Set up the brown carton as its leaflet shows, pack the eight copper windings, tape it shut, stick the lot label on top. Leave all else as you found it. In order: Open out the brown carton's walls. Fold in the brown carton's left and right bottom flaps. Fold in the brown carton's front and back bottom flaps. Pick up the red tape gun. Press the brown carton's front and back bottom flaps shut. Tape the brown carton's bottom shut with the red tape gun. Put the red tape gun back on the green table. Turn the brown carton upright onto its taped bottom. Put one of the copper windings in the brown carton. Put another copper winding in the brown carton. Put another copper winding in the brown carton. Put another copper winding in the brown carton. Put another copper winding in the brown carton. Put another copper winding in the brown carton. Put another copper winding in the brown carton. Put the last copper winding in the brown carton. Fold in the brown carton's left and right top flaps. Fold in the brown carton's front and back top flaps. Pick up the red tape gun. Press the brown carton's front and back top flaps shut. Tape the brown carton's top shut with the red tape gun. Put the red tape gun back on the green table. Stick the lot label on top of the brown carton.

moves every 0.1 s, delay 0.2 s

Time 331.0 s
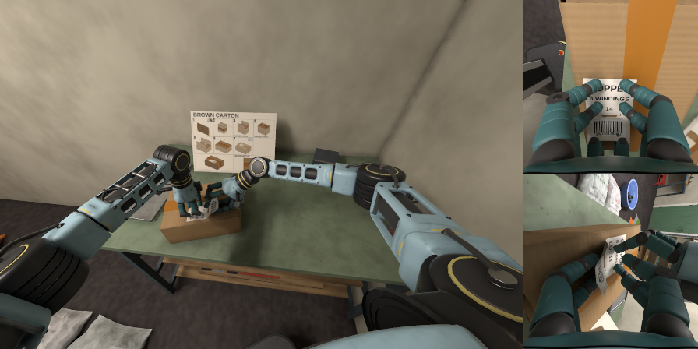C543 R457624347423561484440421488030t519476631i519523631m481523631r481476631e567576322 L440628344500600500480500598023t519519631i519480631m481480631r481520631e417572271 E477543

hold
Rr500500501 Lm500500501
Rt499501500
Rr500501500
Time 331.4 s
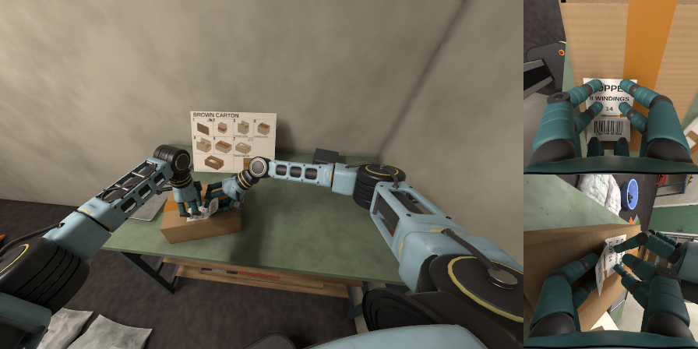C543 R457624347423561484440421488030t519477631i519523631m481523631r481475631e567576322 L440628344500600500480500598023t519519631i519481631m481481631r481520631e418572271 E477543

Rr500501500 L501505499
hold
Rr500501500
hold
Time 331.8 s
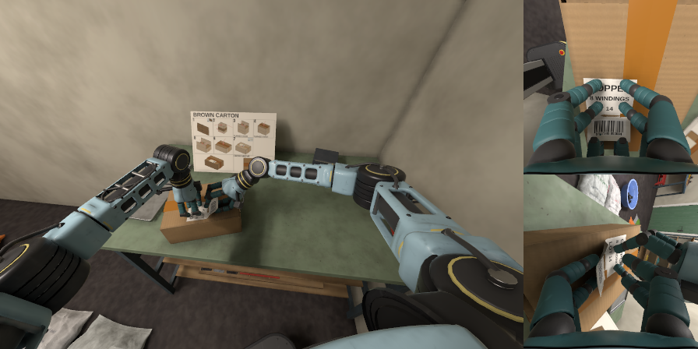C543 R457624347423561484440421488029t518477631i519523631m481523631r481476631e567576322 L440628344500600500480500598023t519520631i519481631m481481631r481520631e418572271 E477543

R503500500r500501500
R506500501t501500500 Li500499500
R509500501 Lt499500499
R511499502t501500500
